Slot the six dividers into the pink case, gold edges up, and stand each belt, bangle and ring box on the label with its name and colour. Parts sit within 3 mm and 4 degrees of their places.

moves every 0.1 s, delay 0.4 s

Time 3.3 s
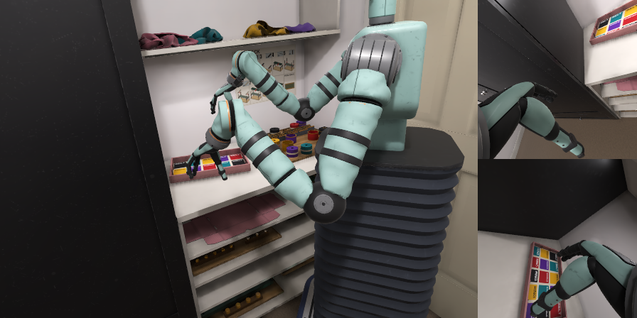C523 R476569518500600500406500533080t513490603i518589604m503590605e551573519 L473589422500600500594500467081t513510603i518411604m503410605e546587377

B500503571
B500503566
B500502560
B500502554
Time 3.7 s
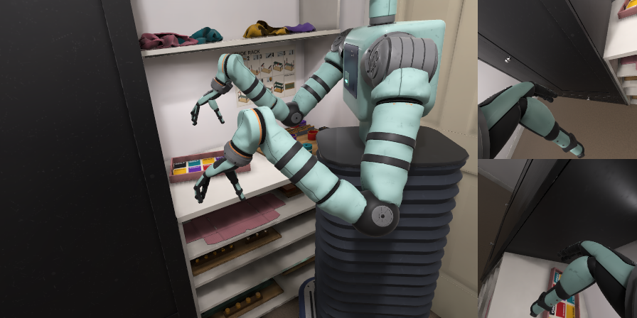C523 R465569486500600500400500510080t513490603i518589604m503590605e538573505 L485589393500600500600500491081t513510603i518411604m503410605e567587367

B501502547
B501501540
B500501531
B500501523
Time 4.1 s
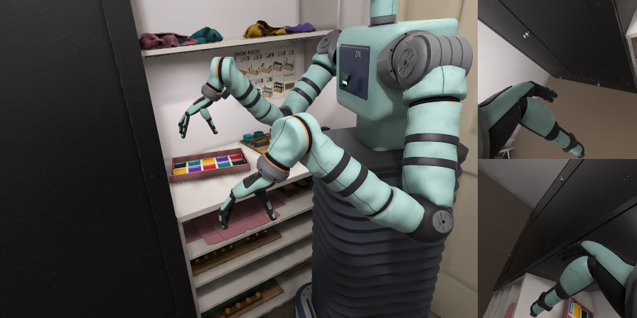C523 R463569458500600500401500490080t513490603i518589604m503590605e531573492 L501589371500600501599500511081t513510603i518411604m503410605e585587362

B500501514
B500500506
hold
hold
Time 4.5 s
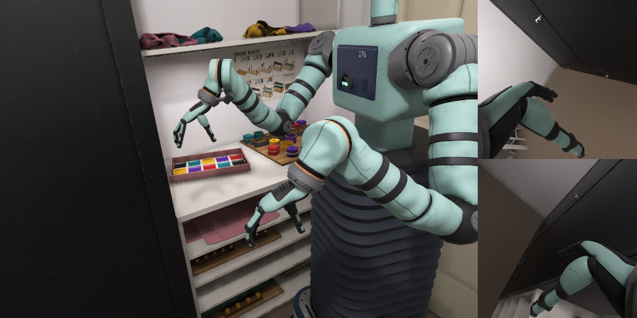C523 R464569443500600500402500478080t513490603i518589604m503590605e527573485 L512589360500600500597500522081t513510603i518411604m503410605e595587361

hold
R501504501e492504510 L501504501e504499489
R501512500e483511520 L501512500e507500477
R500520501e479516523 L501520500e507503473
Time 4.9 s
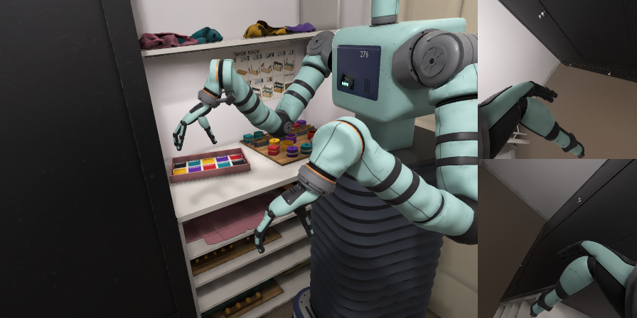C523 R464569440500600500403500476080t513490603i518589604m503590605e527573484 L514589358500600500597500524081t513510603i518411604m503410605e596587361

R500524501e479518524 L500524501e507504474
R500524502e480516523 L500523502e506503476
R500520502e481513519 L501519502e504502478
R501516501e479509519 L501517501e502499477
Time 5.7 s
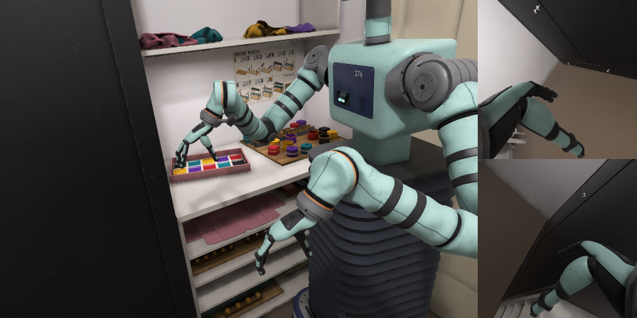C523 R464584440500600500403500477080t513490603i518589604m503590605e512583501 L513604359500600500597500524081t513510603i518411604m503410605e602588342

hold
hold
R499501510500502500500t500501500i500499500m500499500
R498502519500504500500t500506501i500494501m500493500 L500499501
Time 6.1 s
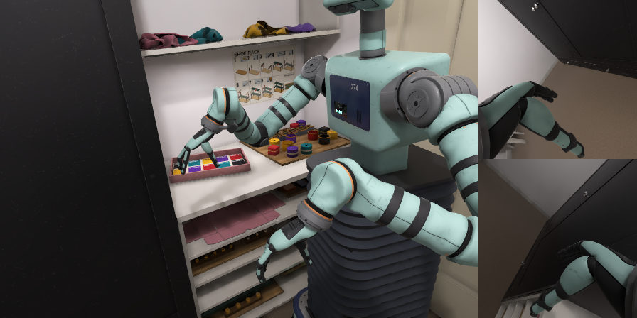C523 R464586440500600500403500476080t513490603i518589604m503590605e510586502 L513607358500600500597500524081t513510603i518411604m503410605e602584336

R496503531500506501500t500511501i500488501m500488500
R495504543500509501500t500508501i500493501m500488500
R495506550500511501500t500506500i500495500m500495500
R494506552500511501500t500501500i500500499m500501500e509509533
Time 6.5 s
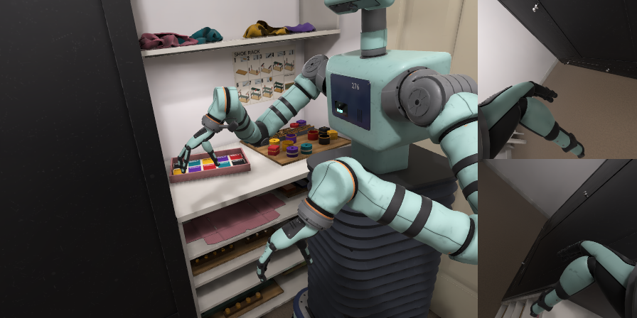C523 R464587443500600500402500479080t513490603i518588605m503589605e511587504 L513607358500600500597500524081t513510603i518411604m503410605e602584336

R493506552500511501500t500509501i500494500m500498500e508507534
R493506552501511501500t500502500i500499500e510506532
R494507552501512501500t500507500i500495501m500497500e512505532
R494506552500512501500t501516499i500489500m500495500
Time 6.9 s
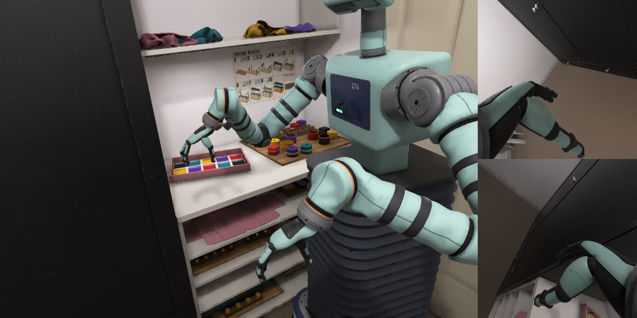C523 R461589462498600499400498492065t513500605i518578606m503578605e514592516 L513607359500600500597500524081t513510603i518411604m503410605e602584336

R494506552500511501500t500499500i500500499m500499500
R494506552501511501500i500503500
R494506552501512501500m500502500
R495507552501512501500i500503500
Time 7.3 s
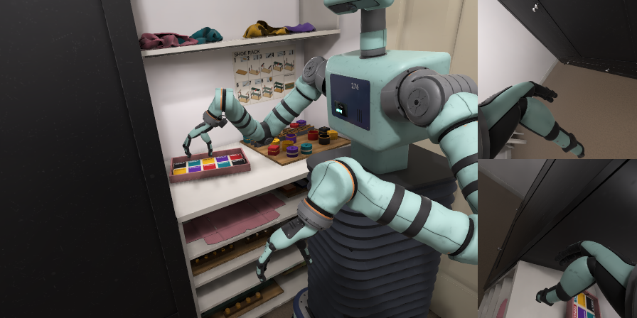C523 R457593485497600500401497510057t513506605i518575606m503576605e520594531 L513607359500600500597500524081t513510603i518411604m503410605e602584336

R498507552501512502500
R500506552501512502500e517495528
R501506552501512501500
R503506552501512501500
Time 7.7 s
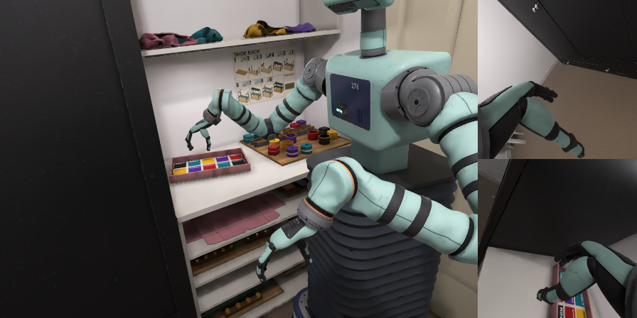C523 R454596508495600501404495527058t513505605i518575606m503575605e526594544 L513607359500600500597500524081t513510603i518411604m503410605e602584336

R505507552501512501500
R507507551501512501500
R510507550502513501500
R513507549502513501500
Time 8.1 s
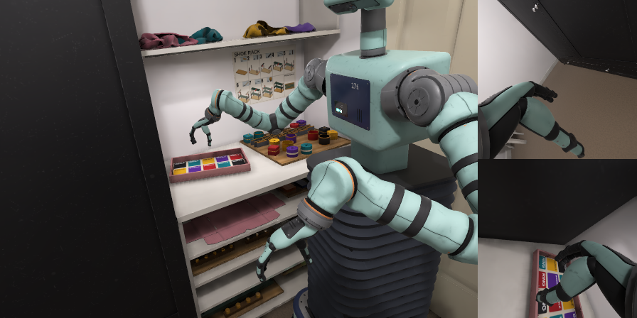C523 R454599532494600502411493544059t513504605i518576605m503576605e534593556 L513607359500600500597500524081t513510603i518411604m503410605e602584336

R516507549501513501500e522496517
R518507549501513501500e523495516
R520506548502513501500e523497512
R523506546502513501500e523498510
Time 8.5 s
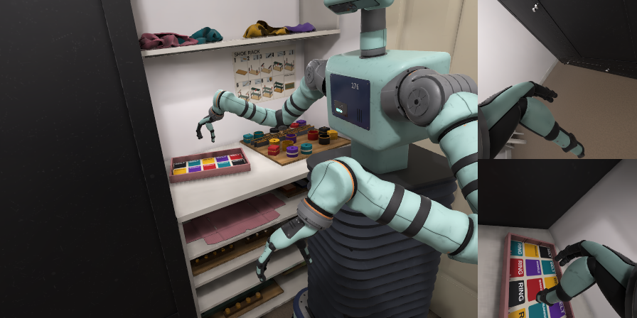C523 R457603555493600505421491561059t513504605i518576605m503576605e543592563 L513607359500600500597500524081t513510603i518411604m503410605e602584336

R526507544502513501500e524498509
R528507543502513501500e524498508
R530507542502513501500e524498507
R532507540501513501500
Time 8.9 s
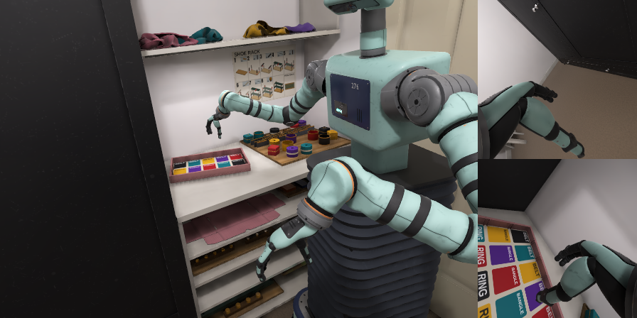C523 R465607577493599508435489575059t513504605i518576605m503576605e554590570 L513607359500600500597500524081t513510603i518411604m503410605e602584336

R534506539501512500500
R536506537502512500500
R538506535502512500500
R540506534502512500500e527496502
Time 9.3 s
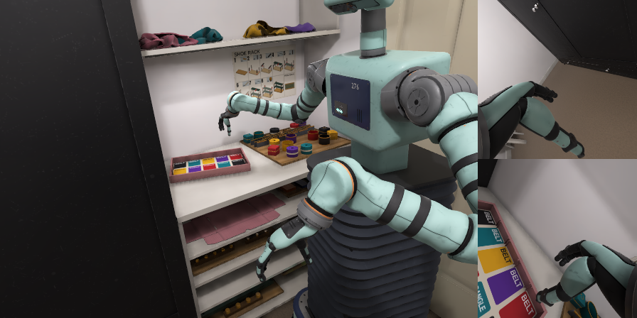C523 R477610596493599511451487586059t513504605i518576605m503576605e566589573 L513607359500600500597500524081t513510603i518411604m503410605e602584336

R541506532502512500500e527495502
R541506531501511500500
R541506531501511500500
R541506532502511500500
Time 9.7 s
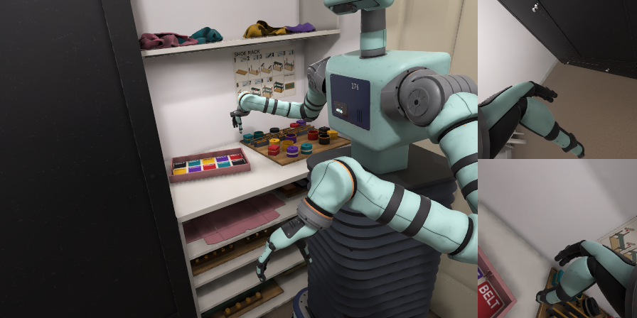C523 R493614613495599514468485594059t513504605i518576605m503576605e577588574 L513607359500600500597500524081t513510603i518411604m503410605e602584336

R541506532502511500500e519494499
R541505532502512500500e517493500
R542505531502512500500e514494500
R541506531501511500500e512495500
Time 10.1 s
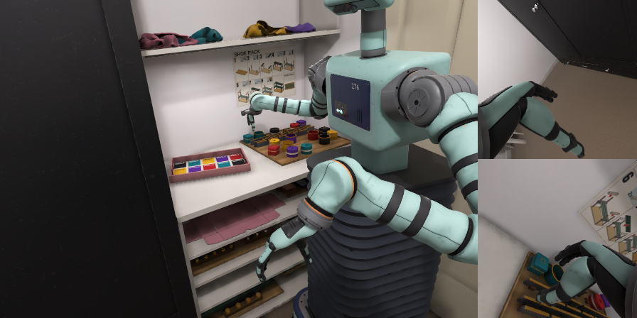C523 R511617628497599516485483597059t513504605i518576605m503576605e588587573 L513607359500600500597500524081t513510603i518411604m503410605e601584336

R540507532501511499500e509494501
R539508532502511499500e505494503
R537510533502509500500
R533512532501508500500
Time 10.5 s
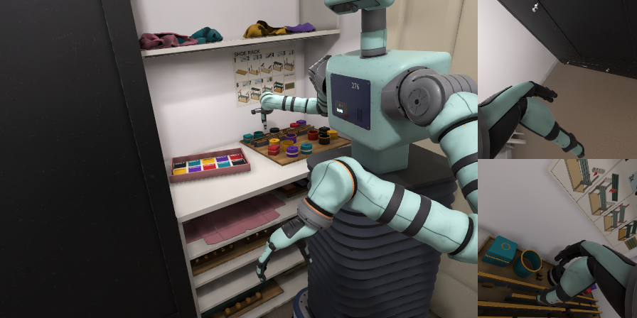C523 R530620643500598519502481598059t513504605i518576605m503576605e595584574 L513607359500600500597500524081t513510603i518411604m503410605e602584336

R523511525501505500500
R513508517501502500500
R506504508501501499500
hold
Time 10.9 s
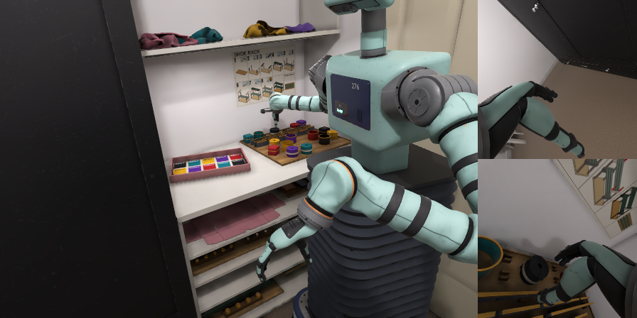C523 R547625658503598520517480597059t513504605i518576605m503576605e595581575 L513607359500600500597500524081t513510603i518411604m503410605e602584336

hold
hold
R500498500
hold
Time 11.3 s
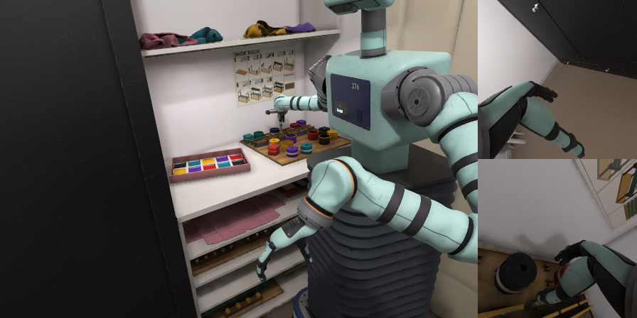C523 R552629664505598520521479596059t513504605i518576605m503576605e594580576 L513607359500600500597500524081t513510603i518411604m503410605e602584336

R501502499
R502509498500500501500
R501513499
R501512499
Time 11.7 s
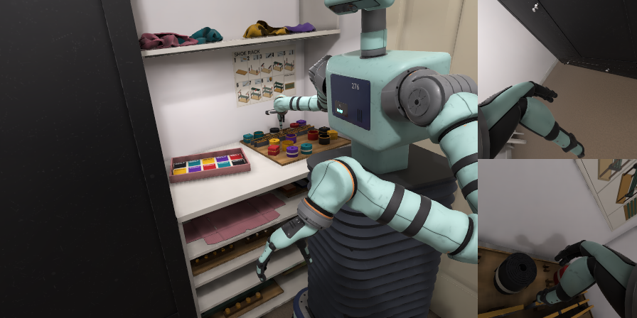C523 R552629664505598520520479596059t513504605i518576605m503576605e593580576 L514607359500600500597500524081t513510603i518411604m503410605e602584336

R501510499
R501508499
R500505500
hold
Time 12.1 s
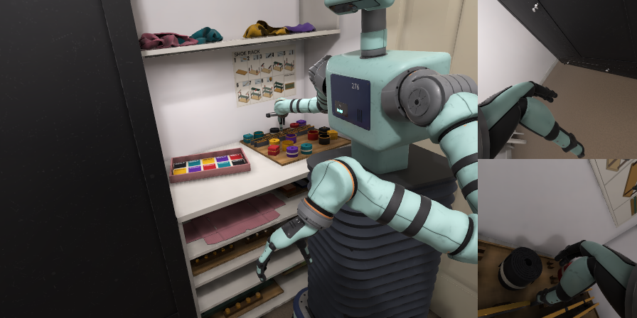C523 R552634664504598520521479596059t513504605i518576605m503576605e593582576 L514607359500600500597500524081t513510603i518411604m503410605e602584336

R504499501
R509498503
R510498504
hold
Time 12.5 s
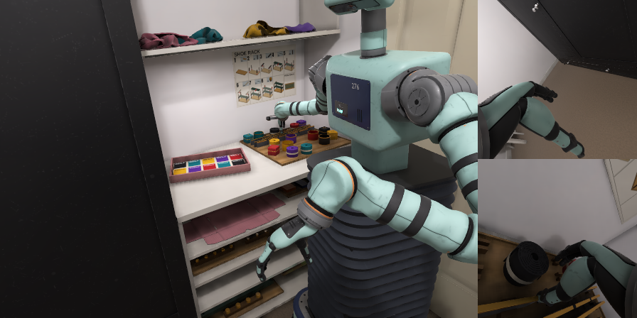C523 R552637664504598520521479596059t513504605i518576605m503576605e591583575 L513607359500600500597500524081t513510603i518411604m503410605e602584336

R498498498
R491498495
R487499493
R487499493
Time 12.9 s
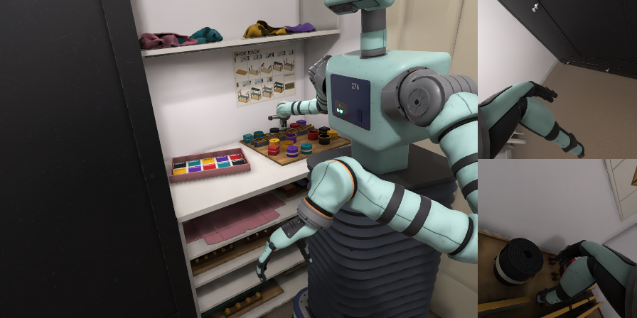C523 R555637665504598520521479596059t513504605i518576605m503576605e592582576 L514607359500600500597500524081t513510603i518411604m503410605e602584336

R491498495
R496498497
R500497499
R503493501e503495503
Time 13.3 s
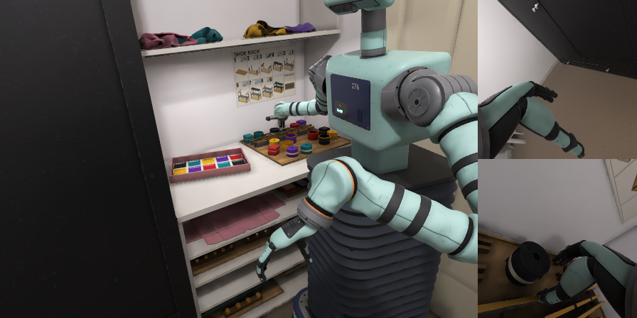C523 R550637663504598520521479596059t513504605i518576605m503576605e591584575 L513607359500600500597500524081t513510603i518411604m503410605e602584336

R504490501
R502489500
R505491495
R510495487
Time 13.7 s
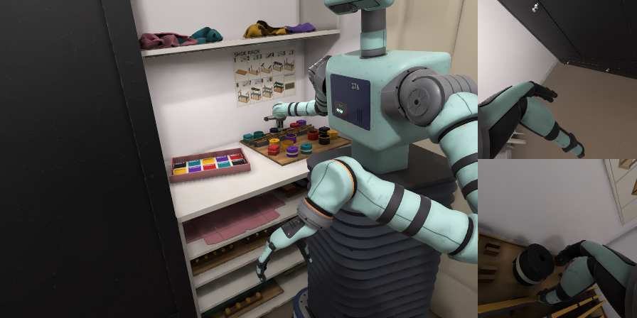C523 R550636663504598520521479596059t513504605i518576605m503576605e591583575 L513607359500600500597500524081t513510603i518411604m503410605e602584336

R514499483
R514502484
R510505489
R504508495
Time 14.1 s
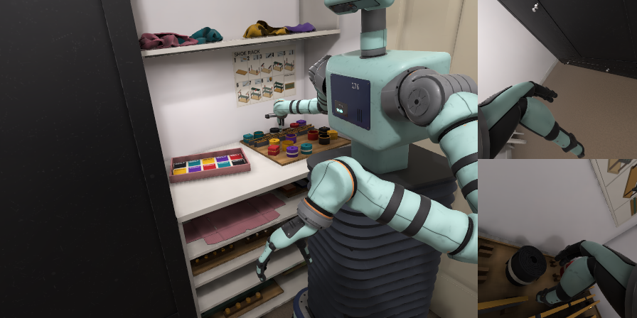C523 R552633660504598520520479596059t513504605i518576605m503576605e595583574 L513607359500600500597500524081t513510603i518411604m503410605e602584336

R500508498
hold
R503499502
R509498505
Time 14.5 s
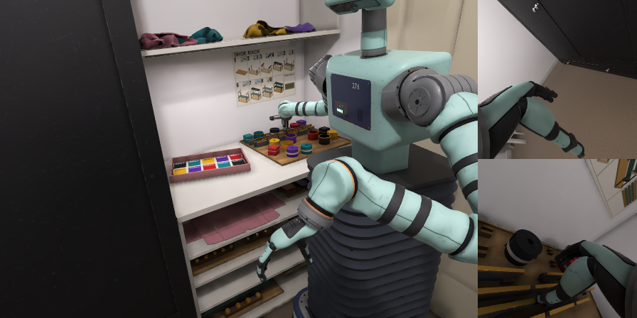C523 R556636655504598521521479596059t513504605i518576605m503576605e601585570 L514607359500600500597500524081t513510603i518411604m503410605e602584336

R509498504
R505498502
R499499499
R492498495
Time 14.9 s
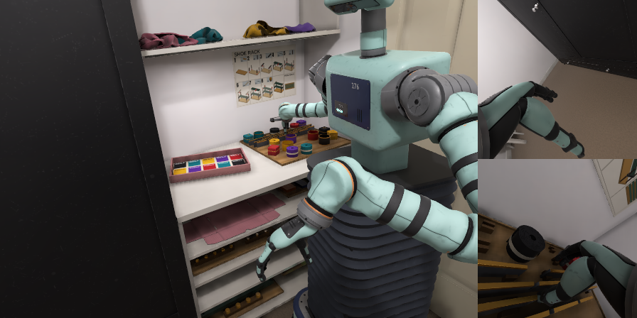C523 R558637656504598520521479596059t513504605i518576605m503576605e601585570 L513607359500600500597500524081t513510603i518411604m503410605e602584336

R488498493
R488498493e496502501
R491498495
R496498497
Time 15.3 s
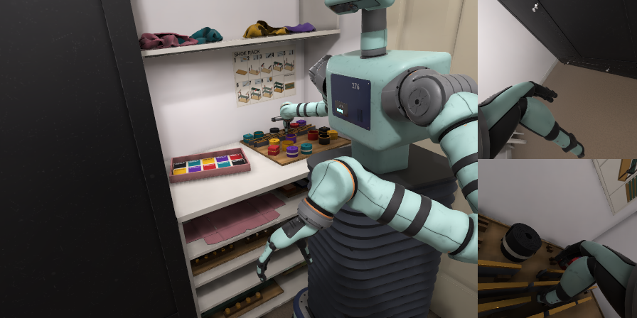C523 R557637656504598520521479596059t513504605i518576605m503576605e601585570 L514607359500600500597500524081t513510603i518411604m503410605e602584336

R501497499
R504493501
R503490501
R502489501
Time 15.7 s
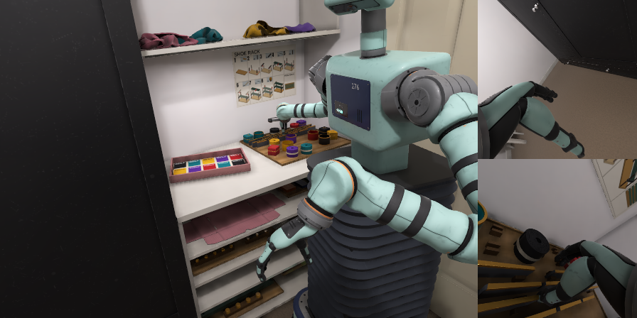C523 R553637654504598520521479596059t513504605i518576605m503576605e599586570 L513607359500600500597500524081t513510603i518411604m503410605e601584336

R501492500
R500496499
hold
hold
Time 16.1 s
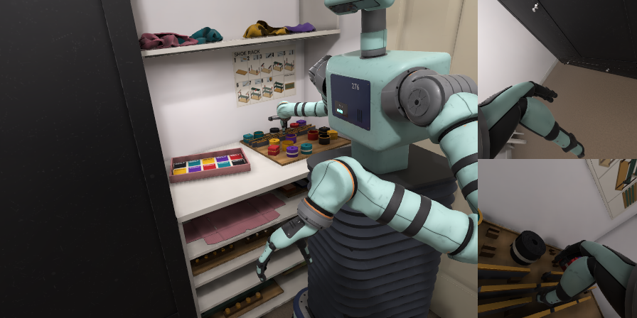C523 R555634654504598520521479596059t513504605i518576605m503576605e601585570 L514607359500600500597500524081t513510603i518411604m503410605e601584336

hold
R500498500
R500497499
hold
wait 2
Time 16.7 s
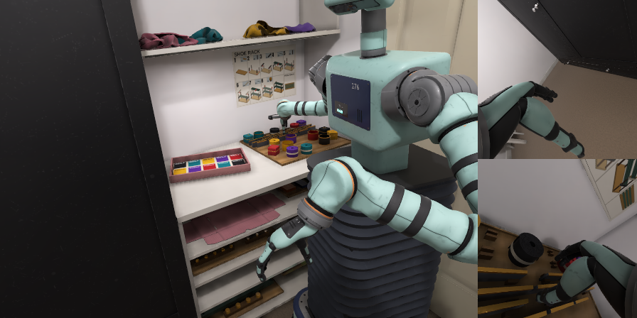C523 R554633654504598520521479596059t513504605i518576605m503576605e601585571 L514607359500600500597500524081t513510603i518411604m503410605e601584336

R500494500499498500500t500504500i500494500m500494500
R500489499498495500500t500509500i500489500m500489500
R500489498498491501500t500510500i500488500m500488500
R500492498497488501500t500509500i500488500m500488500
R500495498495485500500t500510500i500488500m500488500
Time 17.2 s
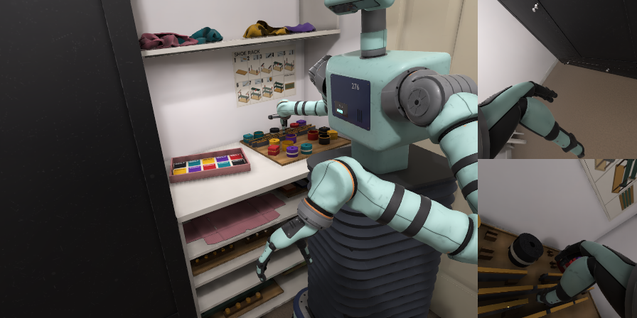C523 R554633654504598520520480596059t513504605i518576605m503576605e601584571 L514607359500600500597500524081t513510603i518411604m503410605e601584336

R499497497495484500500t500510500i500490500m500492500
R498498497495484500500t500510500i500495500m500494500
R498499498495483500500t500505500i500497500m500496500
R499500498495483500500t500501499m500499500e507480507
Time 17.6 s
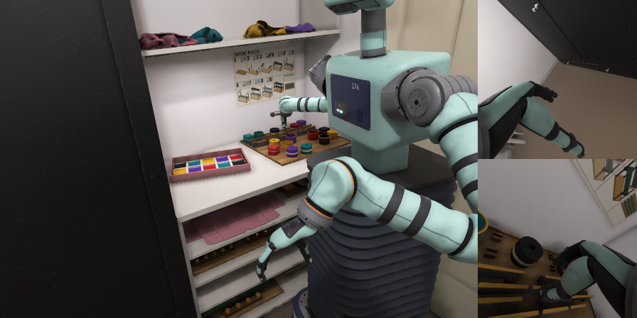C523 R554629653501599516505484599035t513514605i518562605m504562605e606579572 L514607359500600500597500524081t513510603i518411604m503410605e601584336

R499500497495484499500t500507498i500494499m500497499
R499500497495484499500t500502500i500499500m500499500
R498500498496485499500
R499499498497489499500
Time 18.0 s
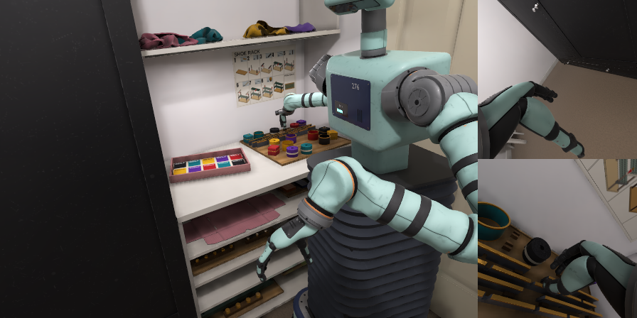C523 R553629652498600508479492598018t513523605i518554605m504554606e610571574 L514607359500600500597500524081t513510603i518411604m503410605e601584336

R499498498498492499500
R500498499
hold
hold
